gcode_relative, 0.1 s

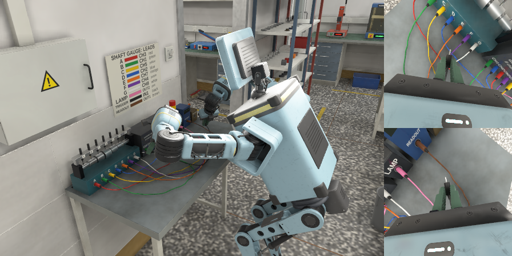R 523 -182 76, 40 -30 -87, -59 -81 1, 13. L 546 320 134, 41 28 -87, 55 -84 -1, 12. Base. Camera -272 1227 829, 48 -76 -44, -85 -52 -3

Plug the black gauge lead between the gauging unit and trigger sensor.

T1 G91 G1 X10.3 Y-11.8 Z0.7 A0.0 B0.0 C3.2 S0.2
T2 G91 G1 X6.8 Y-22.1 Z0.5 A0.2 B0.1 C-2.5 S0.2
